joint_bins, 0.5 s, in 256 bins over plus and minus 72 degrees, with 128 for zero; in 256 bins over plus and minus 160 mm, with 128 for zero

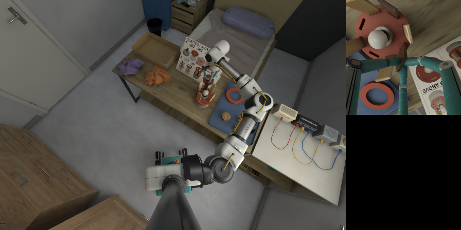R joints 98 48 -88 84 93 -97 51, 658 -345 994, -2 -1 -100, 97 -25 -1, 1, tips 0 -10 199, 5 2 197, -4 2 197. Torso joints 338. Base. Camera 74 -14 1837, 36 -3 -93, -10 -100 0

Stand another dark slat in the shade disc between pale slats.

126 127 128 126 127 130 127 40 128 128 128 128 128 128 128 128 128 128 128 128 128
